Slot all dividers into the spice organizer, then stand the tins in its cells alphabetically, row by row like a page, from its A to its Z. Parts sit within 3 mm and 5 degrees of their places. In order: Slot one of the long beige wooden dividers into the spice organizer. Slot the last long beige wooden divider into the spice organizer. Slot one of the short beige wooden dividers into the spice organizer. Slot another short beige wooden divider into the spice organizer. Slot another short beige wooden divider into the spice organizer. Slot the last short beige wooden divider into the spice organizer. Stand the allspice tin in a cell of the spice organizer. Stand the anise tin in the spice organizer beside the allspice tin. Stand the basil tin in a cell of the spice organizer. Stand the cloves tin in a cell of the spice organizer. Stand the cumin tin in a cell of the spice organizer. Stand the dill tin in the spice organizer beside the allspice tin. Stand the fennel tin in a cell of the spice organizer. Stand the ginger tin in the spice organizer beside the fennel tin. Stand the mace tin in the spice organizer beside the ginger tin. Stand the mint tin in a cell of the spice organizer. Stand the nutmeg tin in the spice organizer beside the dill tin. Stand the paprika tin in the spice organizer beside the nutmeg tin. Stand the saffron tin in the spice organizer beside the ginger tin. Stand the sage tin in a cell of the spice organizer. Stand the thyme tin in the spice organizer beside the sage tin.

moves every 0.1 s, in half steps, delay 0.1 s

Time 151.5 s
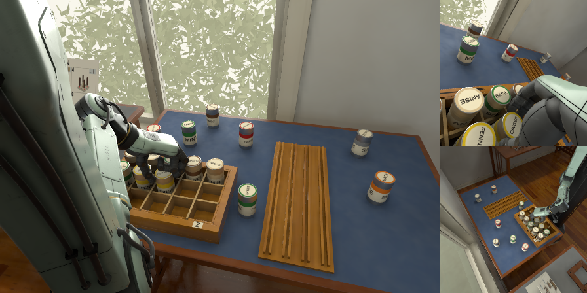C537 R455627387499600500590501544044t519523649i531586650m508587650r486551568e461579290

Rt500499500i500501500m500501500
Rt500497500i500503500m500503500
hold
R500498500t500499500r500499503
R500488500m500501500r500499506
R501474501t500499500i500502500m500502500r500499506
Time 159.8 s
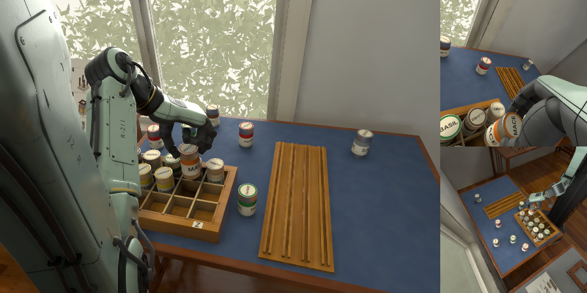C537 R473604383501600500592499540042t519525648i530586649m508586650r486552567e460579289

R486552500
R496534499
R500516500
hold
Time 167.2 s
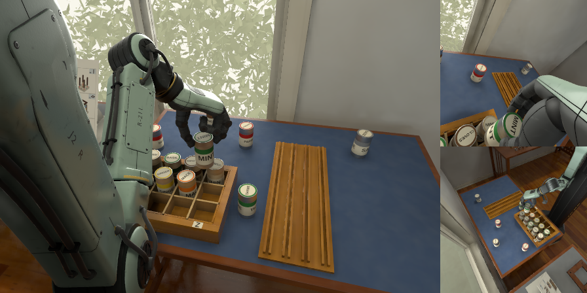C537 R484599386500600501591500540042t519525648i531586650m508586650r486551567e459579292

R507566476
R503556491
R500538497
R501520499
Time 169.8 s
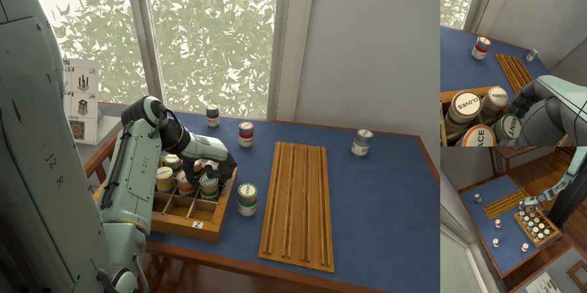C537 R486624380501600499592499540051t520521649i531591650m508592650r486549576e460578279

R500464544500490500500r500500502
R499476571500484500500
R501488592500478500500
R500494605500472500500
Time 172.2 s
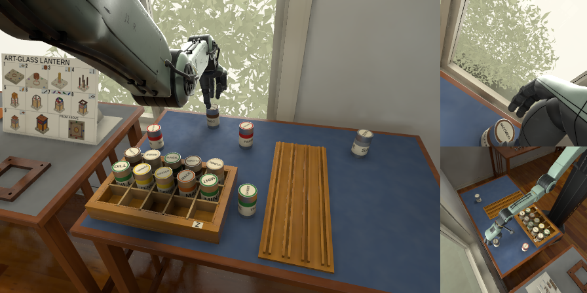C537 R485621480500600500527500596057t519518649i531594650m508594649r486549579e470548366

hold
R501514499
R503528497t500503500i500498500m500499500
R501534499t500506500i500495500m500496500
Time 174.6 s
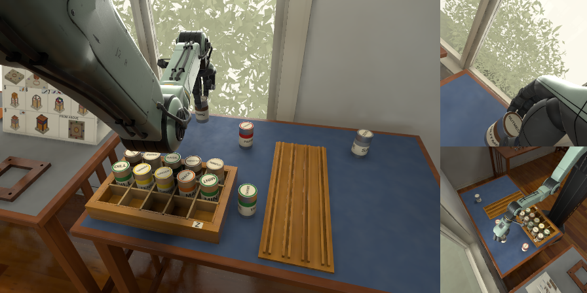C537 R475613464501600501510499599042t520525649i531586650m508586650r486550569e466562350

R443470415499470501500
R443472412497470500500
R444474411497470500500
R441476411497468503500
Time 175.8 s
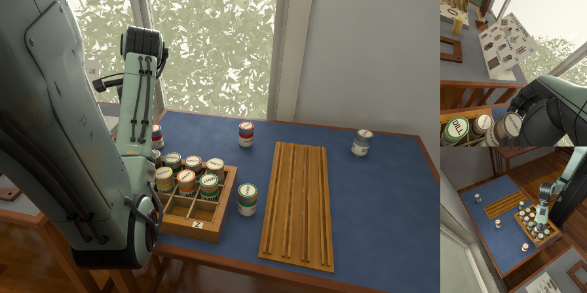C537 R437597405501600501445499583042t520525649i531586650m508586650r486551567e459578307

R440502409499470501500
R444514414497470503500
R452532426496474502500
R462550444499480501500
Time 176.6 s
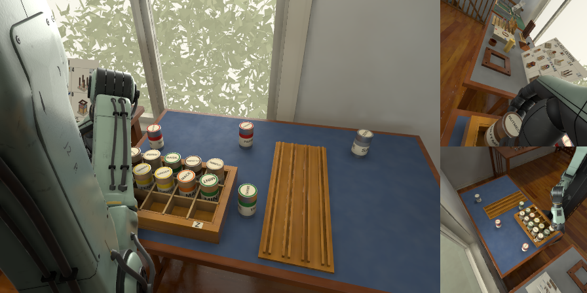C537 R420610379500600500422500563042t520525649i531586650m508586650r486551567e461579283

R500512500
R500502500
hold
hold
R501512499501500501500
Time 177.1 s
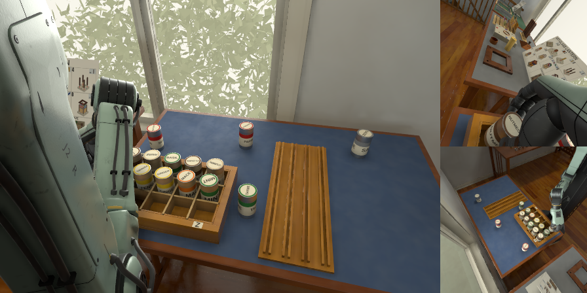C537 R420614379500600500422500563042t520525649i531586650m508586650r486551567e461579282

R504526498503500503500
R504538498
R501546499
R499540499
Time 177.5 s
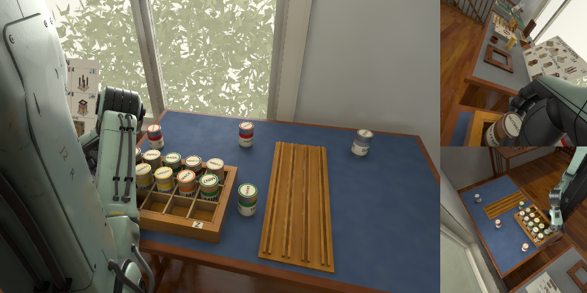C537 R420619379499600501422498563042t520525649i531586650m508586650r486551567e462578280

R500530500t500508499i500495499m500496499
R500518500t500503500i500498500m500499500
R500508500t500499500i500501500m500501500
hold
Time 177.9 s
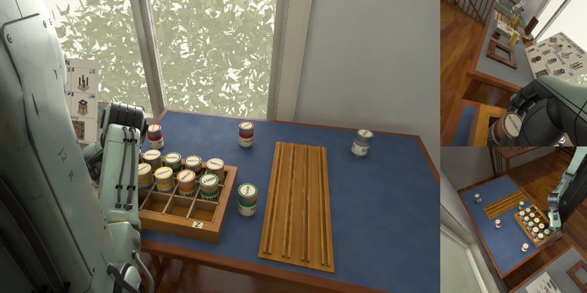C537 R420626379499600501422498563042t519525649i531586650m508586650r486551567e462578279

R500502500t500499500i500501500m500501500
Ri500501500m500501500
Rt500497500i500503500m500503500
Rt501496500i500504500m500503500
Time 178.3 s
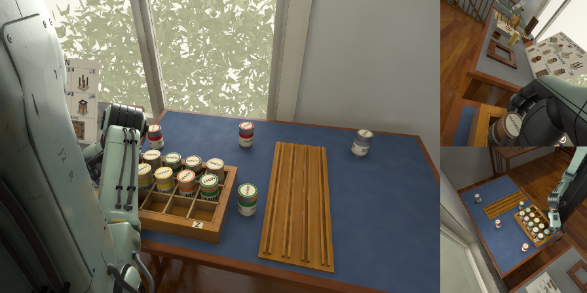C537 R420627379499600501422498563046t519523649i531588650m508588650r486551567e462578279

Rt500497500r500499501
R500498500t500499500r500498506
R500488500t500501500r500499507
R500474500t500500499i500501500m500501500r500500508
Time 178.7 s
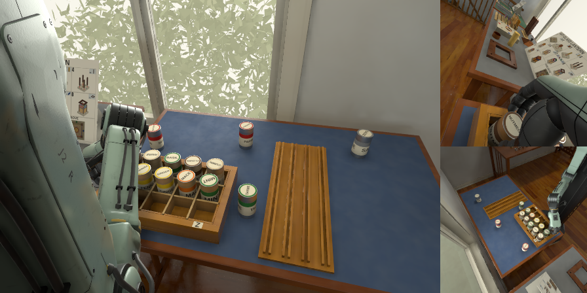C537 R420627379499600501422498563052t520520649i531591650m508591650r486550569e462578279

R501452501500502500500t500497500i500503500m500504500r500499506
R506432506500506500500r500499505
R519420515500514500500r500499503
R535420525499524499500
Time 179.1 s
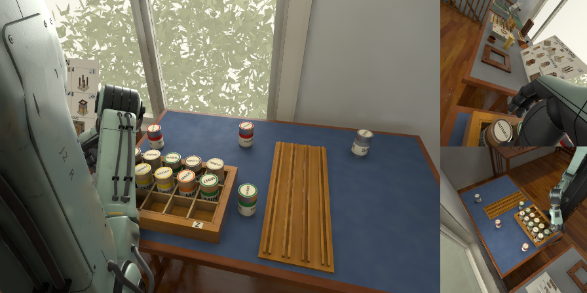C537 R421614380498600502424498565057t519518649i531594650m508595650r486549578e462578280

R552432536499532499500
R565448548499536499500
R573464553499536499500
R578478558500536500500
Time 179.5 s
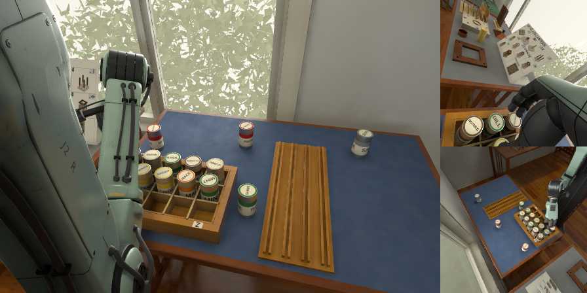C537 R431602387499600501439498580058t519517649i531594650m508595650r486549579e460579286

R581490558500536500500
R581498558499536499500
R581504560500538497500
R581508560500538497500
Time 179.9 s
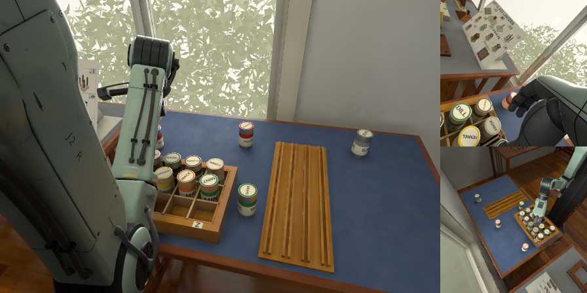C537 R451598401499600501466499594058t519517649i531594650m508595650r486549579e460579295

R581512558500536497500
R581514558501536499500
R581518558501536499500
R579520559500536497500
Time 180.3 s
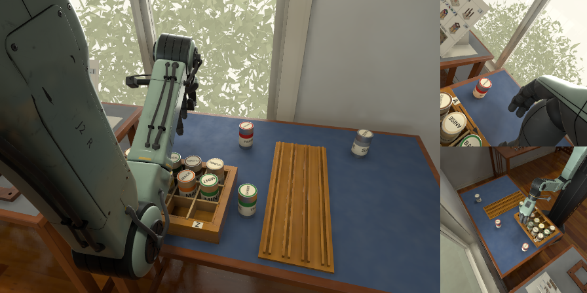C537 R468601413499600501494499600058t519517649i531594650m508595650r486549579e461579305

R578522558500536497500
R581524558501538499500
R579526556501538499500
R579524556500536497500
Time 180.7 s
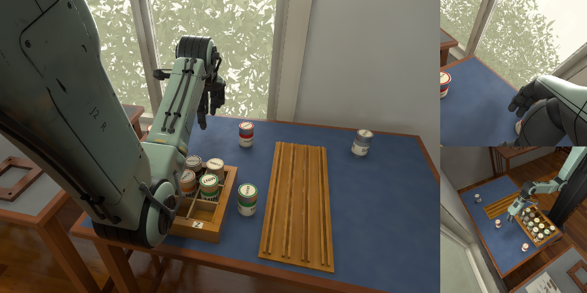C537 R486606426499600500522500598058t519517649i531594650m508595650r486549579e465577315

R579524556500536497500
R578526558501536499500
R576530556501534499500
R573532553501530499500
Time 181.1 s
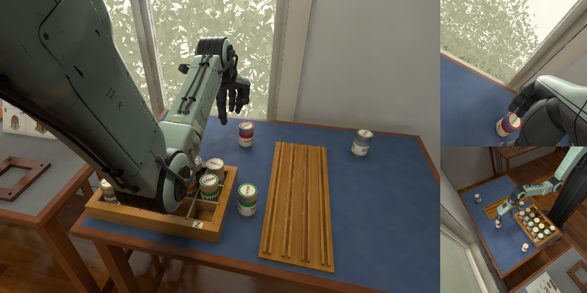C537 R503611438499600500547501588058t519517649i531594650m508595650r486549579e469573327

R560534544501522499500
R545536531501512499500
R523534516
R507528504
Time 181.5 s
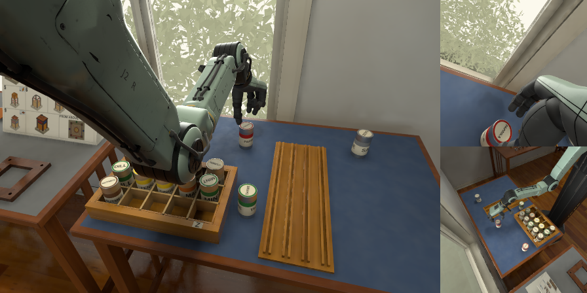C537 R515618447499600500559501581058t519517649i531594650m508595650r486549579e474568338

R499518499
R499506499
hold
hold
R500514500
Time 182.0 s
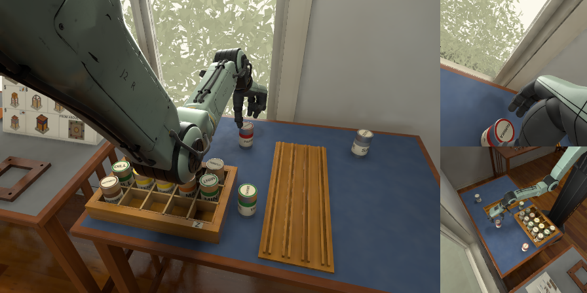C537 R515621447500600500559500581058t519517649i531594650m508595650r486549579e474568338

R500526500t500503500i500497500m500498500
R500532500t500506500i500494500m500494500
R501532501i500494500
R500524500t500505500i500493500m500494500
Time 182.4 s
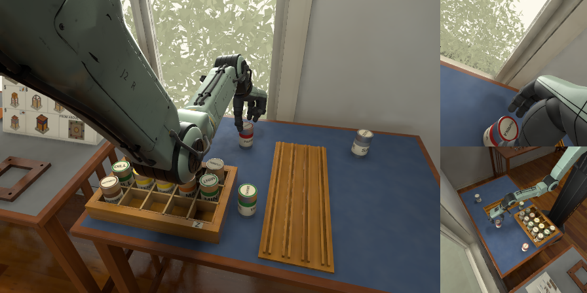C537 R515626447499600500559500581053t520520649i531592651m508593650r486549579e474568338

R500514500t500504500i500493500m500494500
R500506500t500504500i500493500m500494500
Rt500499500i500498500m500498500
Rt500504499i499497499m500499499
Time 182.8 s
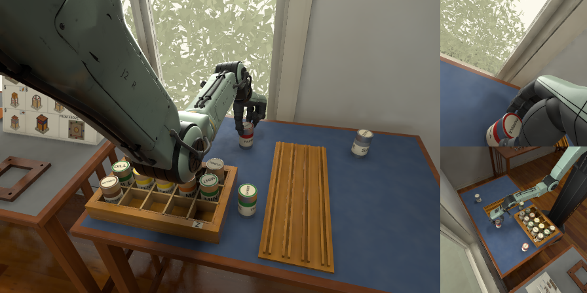C537 R515629447500600500559500581043t519523649i531585651m508586650r486549579e474568338

Rt501509498i499495498m500498498r500500497
Rt501513498i499494498m500496498
R499490499t501511499r500500496
R494478494499502499500i499493499r500500497
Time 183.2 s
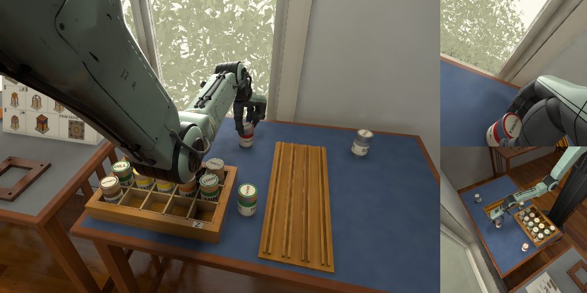C537 R515629447500600500559500581042t519524648i531584650m508585649r486549577e474568338

R478464485500504500500r500500497
R458458474500506500500t501511498r500500497
R440454462500512500500r500501497
R428452451500516500500
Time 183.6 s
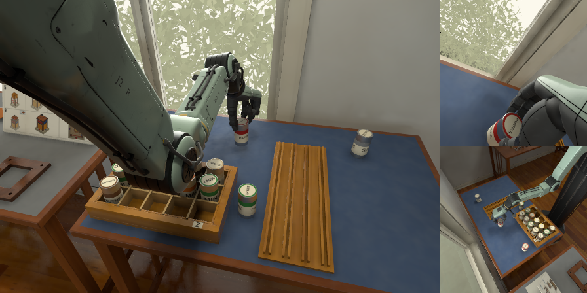C537 R509621443500600500562500579042t519524649i531584650m508585649r486549573e472570334

R421454447500518500500r500501497
R419458445497518500500
R418460447497518500500r500501497
R418460447499518501500
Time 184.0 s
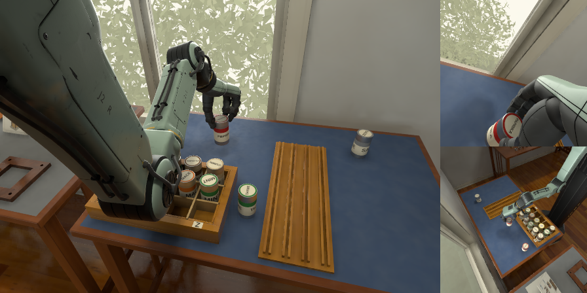C537 R492612431500600501572499570042t519524649i531584650m508585649r486550569e464574324

R417460445499518501500
R417462445497518500500
R417464445497518500500
R415466444499518501500
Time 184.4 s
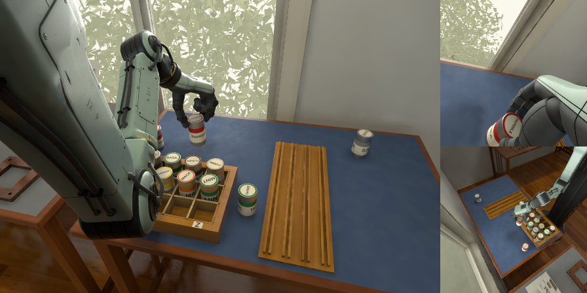C537 R474603419501600501581499559042t519524649i531584650m508585649r486551568e458576317

R415472444499518501500
R417478445497518503500
R428490454497514503500
R441502463497508500500
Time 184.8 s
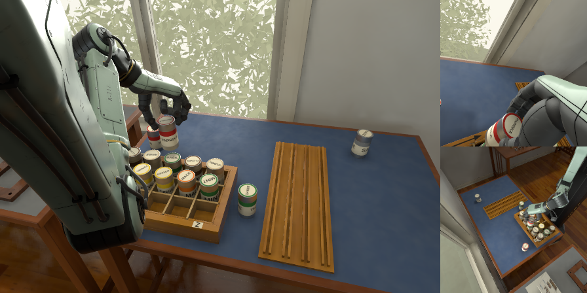C537 R456598407500600501588499547042t519524649i531584650m508585649r486551568e454577314

R464512477497504500500
R483518489499502501500
R494514494
R499506499499500501500
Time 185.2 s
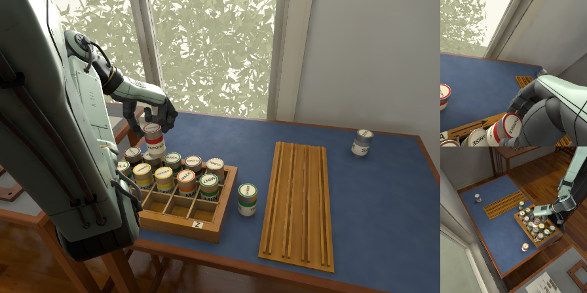C537 R449600402500600501590499545042t519524649i531584650m508585649r486551568e452577311

hold
hold
hold
B492500500
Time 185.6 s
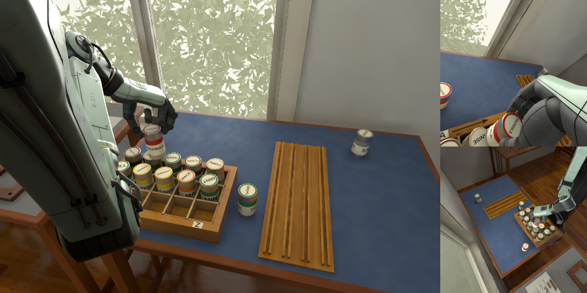C537 R449601402500600500590500545042t519524649i531584650m508585649r486551568e452577311

B479500500
B465500500
B456500500
B452500500
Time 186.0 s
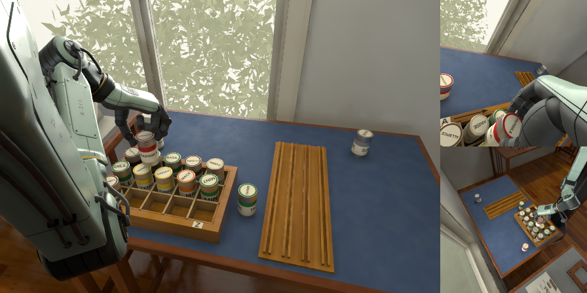C537 R444601393500600500589500545042t519524649i531584650m508585649r486551568e449577304

B455500500
B463500500
B475500500
B489500499
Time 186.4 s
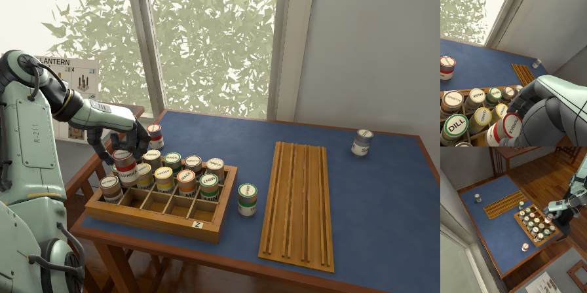C537 R437600377500600500589500545042t519524649i531584650m508585649r486551568e441577286

hold
hold
hold
hold
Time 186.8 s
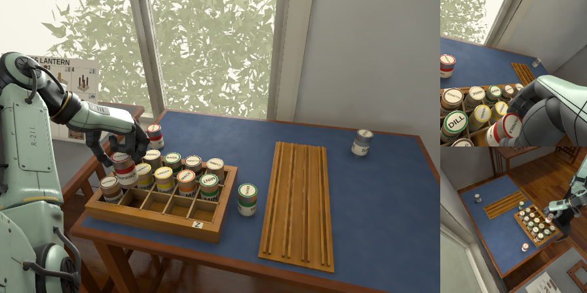C537 R436601375500600500590500545042t519524649i531584650m508585649r486551568e440577284

hold
R500512503501500501500
R503532508
R502556507501500501500
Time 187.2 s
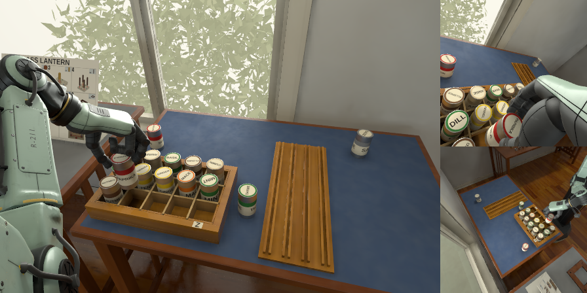C537 R436603375499600501589500545042t519524649i531584650m508585649r486551568e440577283

R501568501
R500546497
hold
R500500500
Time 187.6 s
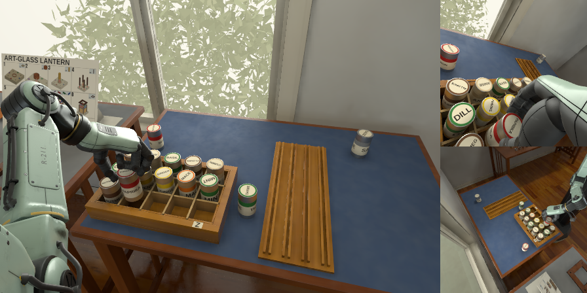C537 R436614376499600501589500545042t519524649i531584650m508585649r486551568e441578280

hold
hold
hold
R499510499
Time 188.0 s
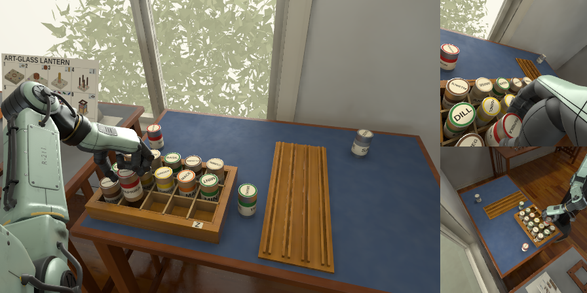C537 R436614376499600501589500545042t519524649i531584650m508585649r486551568e441578280

R499526499
R500540500
R500546500
R501540499
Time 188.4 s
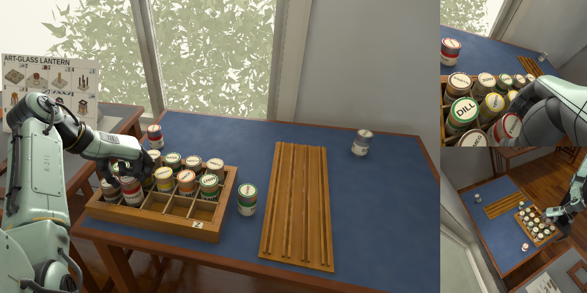C537 R436621376499600501589500545042t519524649i531584650m508585649r486551568e442578279

R501528499501500501500t501508499i500495499m499497500r500501500
R500516500t500503500i500498500m500499500
R500508500t500499500i500501500m501500500r500499500
R500504500m500501500r500499500
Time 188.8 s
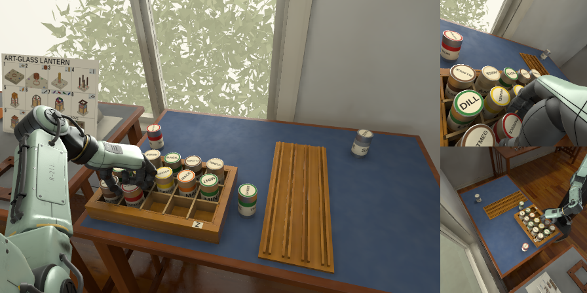C537 R436626376498600501589501545042t519524649i531585650m508586650r486551568e442578278

Rt500499500i500501500
Ri500501500m500502500
Rt500497500i500503500m500503500
Rt500496500i500504500m500503500
Rt500497500r500500501
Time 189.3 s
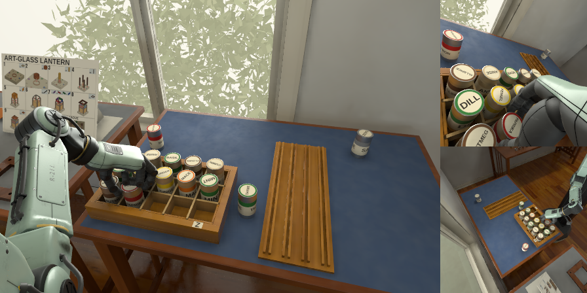C537 R436627376498600501589501545048t519521649i531588650m508589650r486550568e442578277

R500496500t500501500i500503500m500502500r500499506
R500488500r500498507
R500476500r500498508
R500466506r500499506
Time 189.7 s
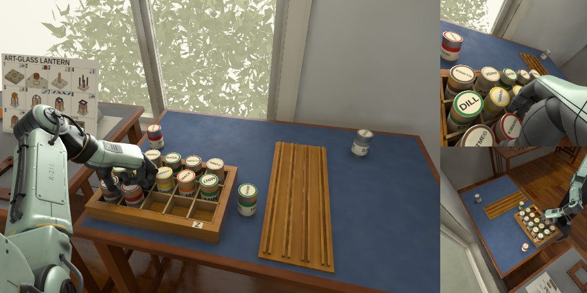C537 R436625376498600502589501545052t519520649i531591650m508591650r486549574e442578277

R500460514500498500500t500499500i500501500m500501500
R501464537499492499500t500497500i500503500m500504500
R500472564499486499500r500500501
R499484585500480500500
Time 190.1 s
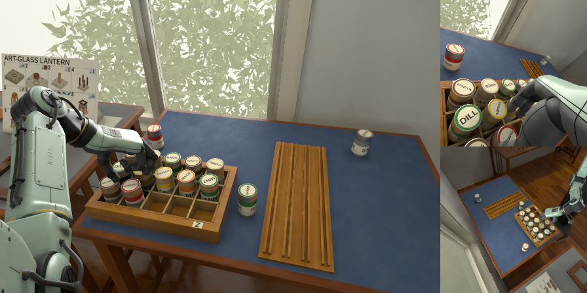C537 R436617381499600501588501548055t519519649i531593650m508593650r486548579e441578282

R499492596500476500500
R500496602500474500500
R500498605501474499500
R500500605501474499500
